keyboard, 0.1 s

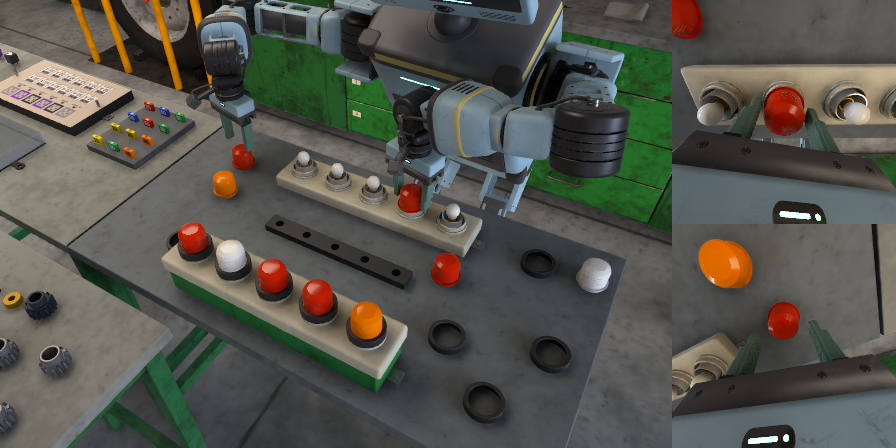R -263 741 1063, 0 100 -1, -70 0 71, 66. L 125 748 845, 0 100 0, -70 0 71, 60. Base. Camera 816, -3 70 72, 100 4 0

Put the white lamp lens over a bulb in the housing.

L> r3
